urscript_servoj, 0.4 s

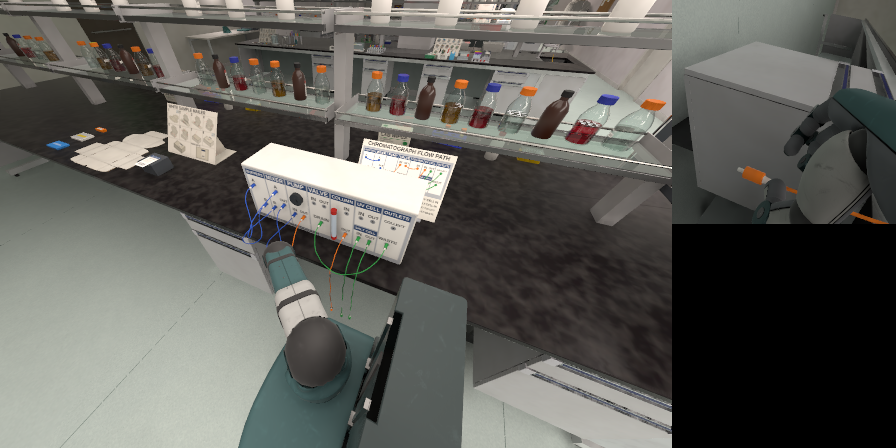R joints 40 102 103 -88 -68, 356 -286 517, 11 -83 -55, 99 13 0, 16, tips 17 25 106, 17 69 108, 6 44 74. Torso joints 606. Base. Head -66 46. Camera -27 99 1559, 29 -64 -72, -91 -41 0
servoj([0.7044, 1.7750, 1.7899, -1.5360, -1.1930])
rq_move(213)
set_thumb([0.017, 0.025, 0.106])
set_index([0.017, 0.069, 0.108])
set_middle([0.006, 0.044, 0.074])
set_torso([0.606])
set_base([0.000, 0.000, 0.0000])
set_head([-1.1492, 0.7981])

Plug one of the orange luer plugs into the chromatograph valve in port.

servoj([0.7310, 1.8334, 1.6266, -1.4640, -1.1896])
set_base([0.000, 0.000, -0.0001])
set_head([-1.1465, 0.7980])
